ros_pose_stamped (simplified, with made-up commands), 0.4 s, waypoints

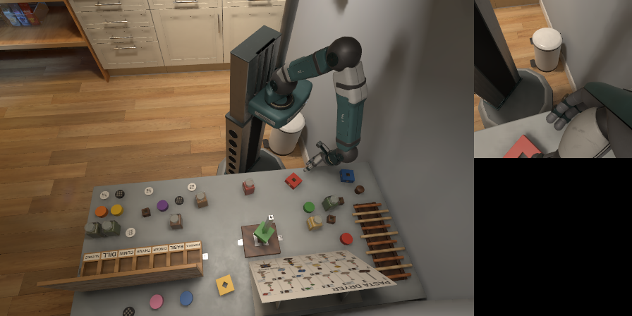R 334 -136 108, -37 -50 -78, -6 86 -51, 45, tips 15 17 124, 22 77 125, 4 77 125. Base. Camera 396 -795 1115, -29 42 -86, 79 61 3
pose: {position: {x: 0.3337, y: -0.1364, z: 0.1079}, orientation: {x: -0.022, y: -0.944, z: 0.267, w: 0.192}}
gripper: {position: 0.0454}
thumb: {thumb_x: 0.0150, thumb_y: 0.0168, thumb_z: 0.1240}
index: {index_x: 0.0215, index_y: 0.0771, index_z: 0.1250}
middle: {middle_x: 0.0043, middle_y: 0.0774, middle_z: 0.1250}
base: {forward: 0.0000, left: 0.0000, turn_left: 0.000}

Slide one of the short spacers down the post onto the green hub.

pose: {position: {x: 0.4026, y: -0.0931, z: 0.0828}, orientation: {x: 0.197, y: -0.935, z: 0.242, w: 0.168}}
gripper: {position: 0.0457}
thumb: {thumb_x: 0.0150, thumb_y: 0.0165, thumb_z: 0.1240}
index: {index_x: 0.0216, index_y: 0.0773, index_z: 0.1251}
middle: {middle_x: 0.0044, middle_y: 0.0776, middle_z: 0.1250}
